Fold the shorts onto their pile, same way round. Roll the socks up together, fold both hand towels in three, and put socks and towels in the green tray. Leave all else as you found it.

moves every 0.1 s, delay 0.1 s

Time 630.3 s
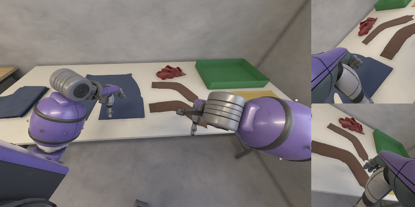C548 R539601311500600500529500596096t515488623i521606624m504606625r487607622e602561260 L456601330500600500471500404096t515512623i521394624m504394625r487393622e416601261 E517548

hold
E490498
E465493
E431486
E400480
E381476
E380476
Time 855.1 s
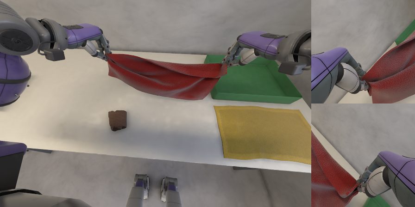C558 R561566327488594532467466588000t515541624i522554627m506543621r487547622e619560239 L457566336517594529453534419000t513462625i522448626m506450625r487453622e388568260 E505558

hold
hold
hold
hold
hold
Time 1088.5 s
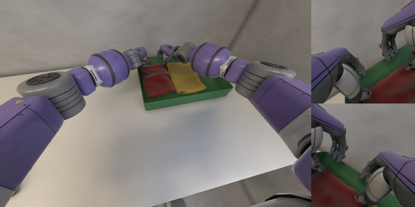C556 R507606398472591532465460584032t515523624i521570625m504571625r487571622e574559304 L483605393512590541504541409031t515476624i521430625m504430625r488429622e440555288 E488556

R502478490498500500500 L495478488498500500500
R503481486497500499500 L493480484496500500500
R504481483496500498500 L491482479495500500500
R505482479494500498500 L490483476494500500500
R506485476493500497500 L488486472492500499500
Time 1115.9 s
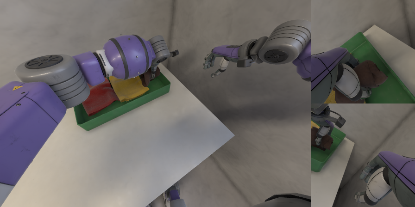C556 R557582343494598516462483591032t515523624i521570625m504571625r487571622e623533260 L492608364500600500549500413024t515474624i521435625m504434625r487440622e448549291 E488556

L497516505
L496515506
L496513508
L495513508
L495511509
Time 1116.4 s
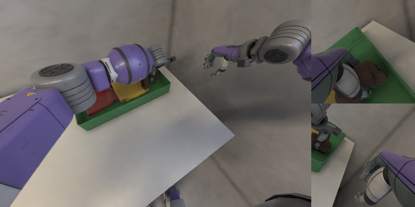C556 R557582343494598516462483591032t515523624i521570625m504571625r487571622e623533260 L491616366500600500549500413024t515474624i521435625m504434625r487440622e451553290 E488556

L494510509
L495507508
L496505506
L498502504
hold
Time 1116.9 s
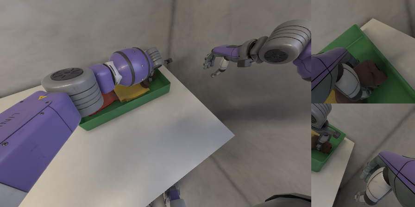C556 R557582343494598516462483591032t515523624i521570625m504571625r487571622e623533260 L488621371500600500549500413024t515474624i521435625m504434625r487440622e455555290 E488556

hold
hold
Lt500502501i501497501m500497501r500497501
Lt499516502i501482503m500482502r500480503
Lt500531500i500469501m500466501r500465501
Lt500534497i500467498r501466500
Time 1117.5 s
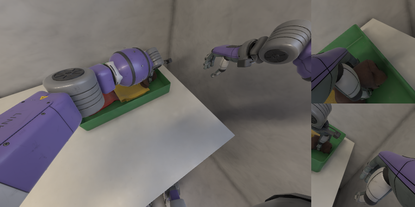C556 R557582343494598516462483591032t515523624i521570625m504571625r487571622e623533260 L488620371500600500549500413033t515478625i521430627m504430627r487434623e455555290 E488556

Li500476496m500477498r501479499
Lt500512498m500488498r500484497
Lr500491498
hold
hold
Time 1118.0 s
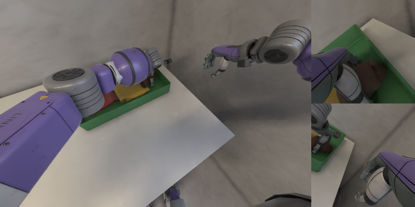C556 R557582343494598516462483591032t515523624i521570625m504571625r487571622e623533260 L488621371500600500549500413096t515512623i521395624m504394626r488394622e455555290 E488556

hold
hold
hold
hold
hold
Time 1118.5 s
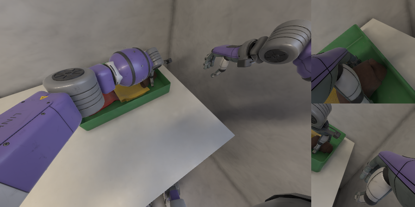C556 R557582343494598516462483591032t515523624i521570626m504571625r487571622e623533260 L488621371500600500549500413096t515512623i521395624m504394625r488394622e455555290 E488556

hold
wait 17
L500499500
hold
hold
hold
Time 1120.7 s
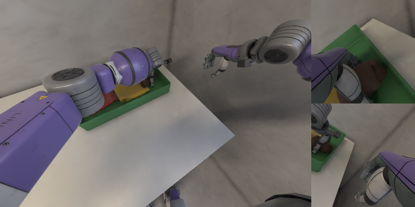C556 R557582343494598516462483591032t515523624i521570625m504571625r487571622e623533260 L488620371500600500549500413096t515512623i521395624m504394625r488394622e455555290 E488556

L499497501
L499493501
L499488502
L499485502
L499482502
L499481500
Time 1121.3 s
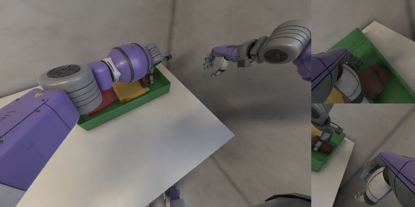C556 R557582343494598516462483591032t515523624i521570626m504571625r487571622e623533260 L487616372500600500549500413096t515512623i521395624m504394625r488394622e454553290 E488556

L499480500
L500481500e496487503
L500481500
L499481499
L499481497
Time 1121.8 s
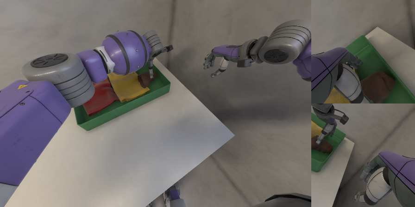C556 R557582343494598516462483591032t515523624i521570626m504571625r487571622e623533260 L487604372500600500549500413096t515512623i521395624m504394625r488394622e450546292 E488556

L500481495500501500500
L500482494
L499485494499501500500
L500487495
L500490496500501500500
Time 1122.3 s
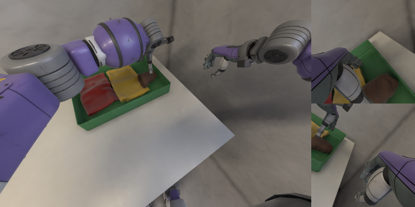C556 R557582343494598516462483591032t515523624i521570625m504571625r487571622e623533260 L487596369500600500548500412096t515512623i521395624m504394625r488394622e446543292 E488556

hold
hold
L500500500
hold
Rt500497500i500503500m500502500r500502500 L499500499
Rt500492500i500508500m500508500r500508500 L493498495
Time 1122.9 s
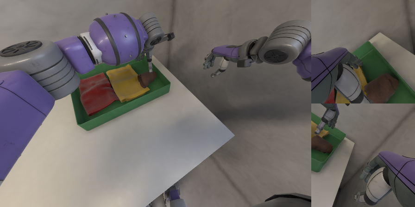C556 R557582343494598516462483591032t515523624i521570626m504571625r487571622e623533260 L487593368500600500547500412096t515512623i521395624m504394625r488394622e445542292 E488556

Rt500487500i500513500m500513500r500513500 L486495491500500501500
Rt500483500i500516500m500517500r500515500 L478491485501501501500e469494495
Rt500482500i500518500m500518500r500517500 L472489480e460492491
Rt500481500i500518500m500518500r500516499 L467489476501501500500
Rt500482499i500517499m500518500r500515499 L466488474
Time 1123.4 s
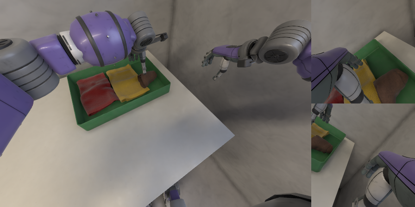C556 R557582343494598516462483591068t515506625i521588626m504589626r487588622e623533260 L478590362499600502546502411096t515512623i521395624m504394625r488394622e432540289 E488556

L465490473500501501500
Rr500507500 L465491473500502501500
Rr500505500 L466493473e461494477
Ri500502499 L465494472500501500500e462494474
L465495471500501501500e464496472
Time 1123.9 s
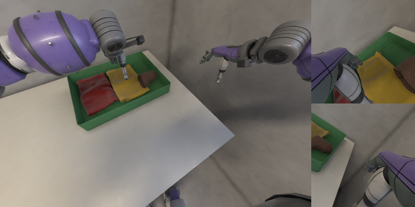C556 R557582343494598516462483591096t515489623i521603625m504607626r487605621e623533260 L460585348499600503544504410096t515512623i521395624m504394625r488394622e410538279 E488556

L466495471500501501500e466496470
L466496470500501500500
L467496470501501500500
L466497469
L467497469500501501500
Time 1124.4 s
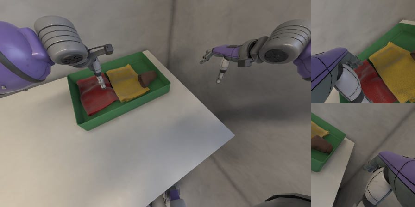C556 R557582343494598516462483591096t515488623i521602626m504607626r487607621e623533260 L440582331498600506542506410096t515512623i521395624m504394625r488394622e389536258 E488556

L468497468
L469498468500502500500e478494454
L468498467
L468499467500501500500
L469499467500501501500
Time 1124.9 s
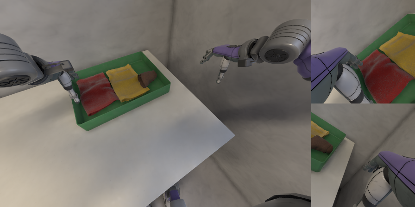C556 R557582343494599516462483591096t515488623i521602626m504607626r487607621e623533260 L425581315498600506540507409096t515512623i521395624m504394625r488394622e380534238 E488556

L470500466500501501500
L472500465500501500500
L473500465500501500500
L473500465501501500500
L474500464501501500500
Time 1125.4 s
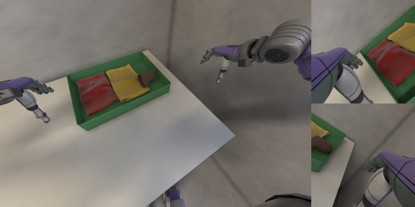C556 R557582343494598516462483591096t515488623i521602626m504607626r487607621e623533260 L410580297497600507538508408096t515512623i521395624m504394625r488394622e377533208 E488556

L476500465500501500500
L479500468500501500500
L483500474500501500500
L487500481
L493500490
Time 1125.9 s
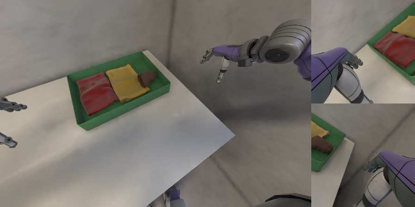C556 R557582343494598516462483591096t515488623i521602626m504607626r487607621e623533260 L397580278497600508536509407096t515512623i521395624m504394625r488394622e385528178 E488556

hold
hold
hold
hold
hold
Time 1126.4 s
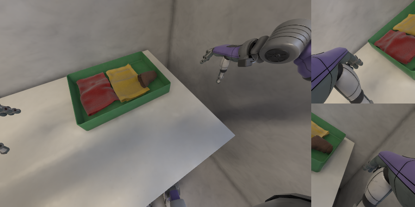C556 R557582343494598516462483591096t515488623i521602625m504607626r487607621e623533260 L396580277497600508536509407096t515512623i521395624m504394625r488394622e386528177 E488556

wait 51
L503500505500503500500
L507501510500507500500
L511501516499510500500
L514502519499512500500
L516502522499514500500
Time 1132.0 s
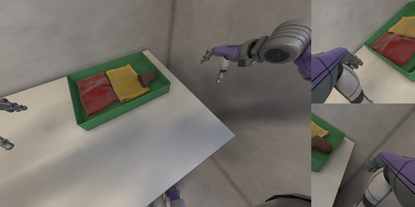C556 R557582343494598516462483591096t515488623i521603625m504607626r487607621e623533260 L399581281498600508528508404096t515512623i521395624m504394625r488394622e384528181 E488556

L517503524499515500500
L516504525499516500500
L516505524500516500500
L516505523500516500500
L515506522499515500500
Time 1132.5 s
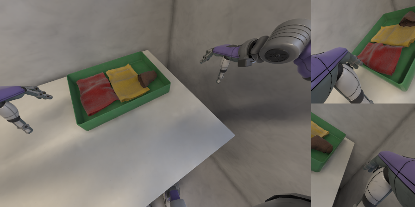C556 R557582343494598516462483591096t515488623i521603625m504607626r487607621e623533260 L408583294500600506497506400096t515512623i521395624m504394625r488394622e378531199 E488556

L514507522499515500500
L514508522500516500500
L514508522500516500500e498504529
L513508521499516500500e499503528
L513509520499516500500e500502528
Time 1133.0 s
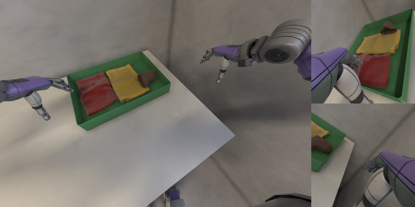C556 R557582343494598516462483591096t515488623i521603625m504607626r487607621e623533260 L416587306501600505469505405096t515512623i521395624m504394625r488394622e376534215 E488556

L513510520500515500500
L513509520500515500500
L512511519499516500500
L512513520499518501500
L512515521500519501500
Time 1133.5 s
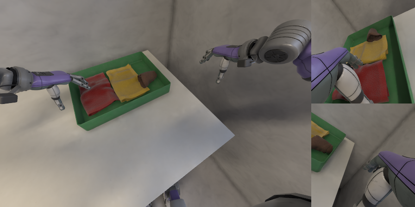C556 R557582343494598516462483591096t515488623i521603625m504607626r487607621e623533260 L422592316502600503445503416096t515512623i521395624m504393625r488394622e377536227 E488556

L512519522500519501500
L512521521500519501500
L510524518500517501500
L507525513500513500500
L504527507500507500500
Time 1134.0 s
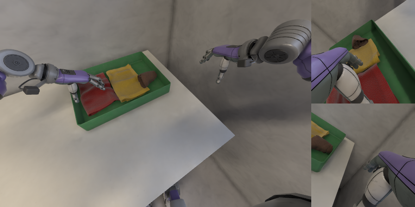C556 R557582343494598516462483591096t515488623i521604625m504607626r487607621e623533260 L428602326502600501420502440096t515512623i521395624m504393625r488394622e383543245 E488556

L502528503500503500500
L500528501e504509504
L500526500
L499522500
L500517500
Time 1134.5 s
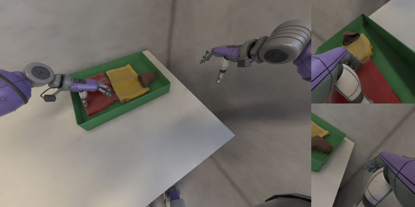C556 R557582343494598516462483591096t515488623i521604625m504607626r487607621e623533260 L429616328502600500416502445096t515512623i521395624m504393625r488394622e386549249 E488556

L500509500
hold
L499503500500500501500
hold
Li499499500
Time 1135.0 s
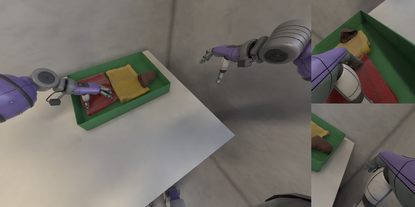C556 R557582343494598516462483591096t515488623i521604625m504607626r487607621e623533260 L429620329502600501416502445096t515513623i521395624m504394625r488394622e387551250 E488556

Lt500499501
hold
hold
Lt499499501
hold
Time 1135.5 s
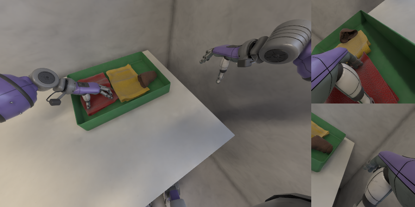C556 R557582343494598516462483591096t515488623i521604625m504607626r487607621e623533260 L429620329502600501416502445096t516512623i521395624m504394625r488394622e387551250 E488556

hold
L500503499i500498499
L500502498
L501502497499501500500t499498500
L502502495499502500500
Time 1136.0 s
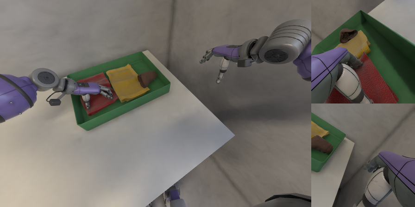C556 R557582343494598516462483591096t515488623i521604625m504607626r487607621e623533260 L429620328501600501416502445096t515512623i521395625m504394625r488394622e387551250 E488556

L503501494500502500500i500497499
L503501494500502500500
L503502494499503500500i501497499
L503502494i501498499
L503502494499502500500m501500500
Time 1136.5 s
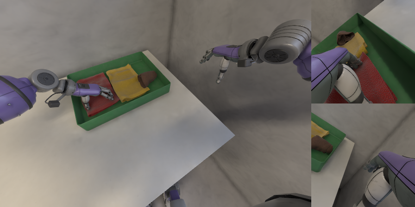C556 R557582343494598516462483591096t515488623i521604625m504607626r487607621e623533260 L431620326502600501414502449096t514511623i521393624m503393625r488394622e386551248 E488556

L503501494500502500500t502499500
L502501494500503500500i501498499
L502502494m501501499
L502502495499502500500t502498501m501501500
L502501496
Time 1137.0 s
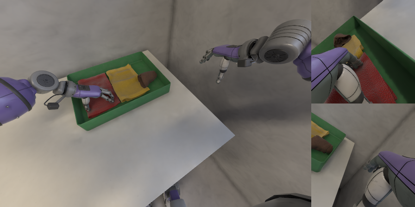C556 R557582343494598516462483591096t515488623i521604625m504607626r487607621e623533260 L432620324502600502412502452096t515511623i521395625m504394625r488394622e386551247 E488556

L501501497t502497501
hold
Lt502498500i500496498
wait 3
Li500495498
hold
hold
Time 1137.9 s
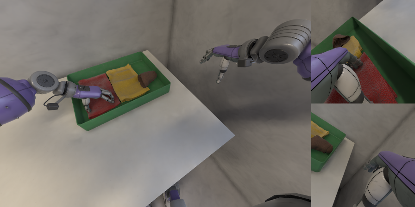C556 R557582343494598516462483591096t515488623i521604625m504607626r487607621e623533260 L432620323502600501412502453096t516509623i521394624m504394625r488394622e386551247 E488556

Lt500499500
Li500497498
hold
Lt500499501i500497498
Lm500500501
Li500496498
Lt500499500
Li500495497
Li501495497
Li501495497
Li501495497
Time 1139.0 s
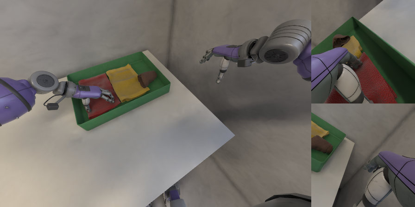C556 R557582343494598516462483591096t515488623i521604625m504607626r487607621e623533260 L432620323502600501412502453096t516509623i521393624m504393626r488394622e386551247 E488556

hold
Lm500501499
hold
Li500499499
hold
hold
Li500498499
Lt499499500m501500501
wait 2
L500496499
L500489499
L500480500
L500473500t500502501i500498499e496486498
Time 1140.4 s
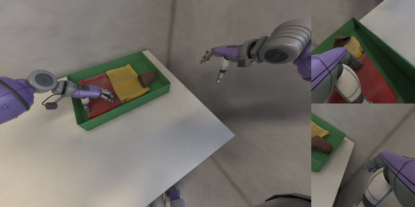C556 R557582343494598516462483591096t515488623i521604625m504607626r487607621e623533260 L432617323502600501412502453096t515508623i521396625m505394626r488394622e385549246 E488556

L499468499500498500500t500503500e495483496
L499466497500496500500t500503500m499500500
L497468496500495500500
L495473494499494500500i500496499
L492476490500492500500
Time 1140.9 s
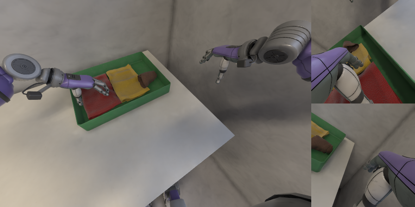C556 R557582343494598516462483591096t515488623i521604625m504607626r487607621e623533260 L431602322502600501414502448096t515512623i521398625m504394626r488394622e382543243 E488556

L488478485500490500500
L483479480500488499500
L479480476500486499500
L477483473500485499500
L476485472500485499500
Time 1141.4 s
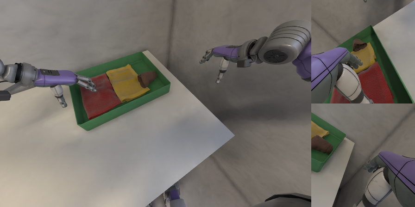C556 R557582343494598516462483591096t515488623i521604625m504607626r487607621e623533260 L423589312502600502428503430096t515512623i521394624m504394626r488394622e377536224 E488556

L476489473500485500500
L477491474500485500500
L479493476500486500500
L478494476501487499500
L478495476501488499500
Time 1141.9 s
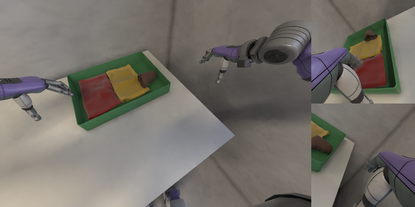C556 R557582343494598516462483591096t515488623i521604625m504607626r487607621e623533260 L411584298502600503450504414096t515512623i521394624m504394626r488394622e377532203 E488556

L478496475500487500500
L478496475500487500500e509496466
L477496475501487500500e511499465
L477497475501487500500
L477498474501487500500
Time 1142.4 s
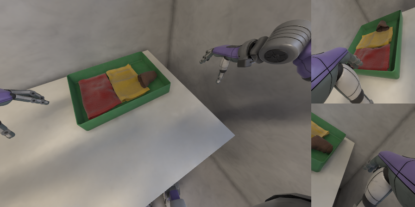C556 R557582343494598516462483591096t515488623i521604625m504607626r487607621e623533260 L399581285501600506471506404096t515512623i521394624m504394626r488394622e382530184 E488556

L477499475500488500500
L479499478500489499500
L484499482500491500500
L488500486500493500500
L493500493
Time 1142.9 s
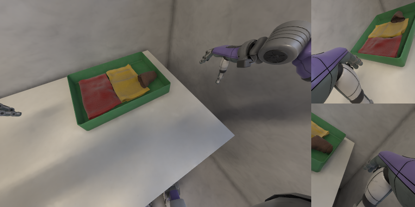C556 R557582343494598516462483591096t515488623i521604625m504607626r487607621e623533260 L389581274501600507490507401096t515512623i521394624m504394626r488394622e388528173 E488556

L497500498500499500500
L499500500
hold
L500500500
hold
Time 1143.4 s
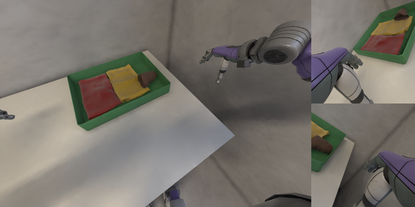C556 R557582343494598516462483591096t515488623i521604625m504607626r487607621e623533260 L387581272501600507493507400096t515512623i521394624m504394626r488394622e390528171 E488556

hold
hold
hold
hold
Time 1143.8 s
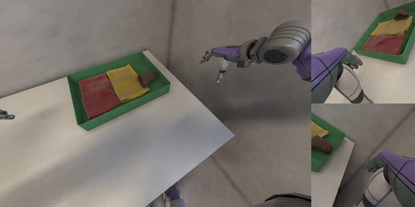C556 R557582343494598516462483591096t515488623i521604625m504607626r487607621e623533260 L387581272501600507493507400096t515512623i521394624m504394626r488394622e390528171 E488556

hold
hold
hold
hold
hold
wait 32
done
